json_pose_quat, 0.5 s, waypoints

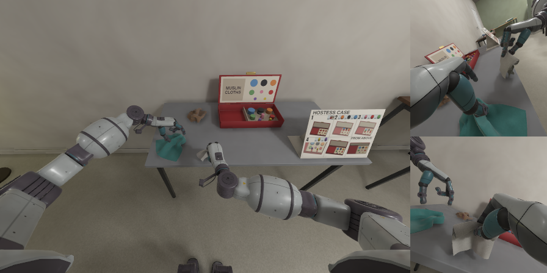R 581 -22 115, 66 20 -72, 74 -1 68, 0, tips 21 46 155, 25 67 156, 9 56 78. L 687 176 116, -3 -34 -94, -33 89 -32, 53, tips 22 -8 153, 22 -108 155, 9 -54 93. Base. Head 0 48. Camera 127 0 732, 67 0 -74, 0 -100 0
{"right": {"position": [0.581, -0.022, 0.115], "rotation": [0.187, 0.631, 0.680, 0.324], "gripper": 0.000, "thumb": [0.021, 0.046, 0.155], "index": [0.025, 0.067, 0.156], "middle": [0.009, 0.056, 0.078]}, "left": {"position": [0.687, 0.176, 0.116], "rotation": [0.042, 0.164, -0.971, 0.170], "gripper": 0.053, "thumb": [0.022, -0.008, 0.153], "index": [0.022, -0.108, 0.155], "middle": [0.009, -0.054, 0.093]}, "base": [0.000, 0.000, 0.000], "head": [0.000, 0.837]}

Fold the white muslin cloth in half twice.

{"right": {"position": [0.614, -0.022, 0.148], "rotation": [0.132, 0.663, 0.691, 0.254], "thumb": [0.022, 0.064, 0.149], "index": [0.027, 0.052, 0.151]}, "left": {"position": [0.688, 0.176, 0.117], "thumb": [0.022, -0.007, 0.154], "index": [0.022, -0.107, 0.155]}, "head": [0.002, 0.836]}
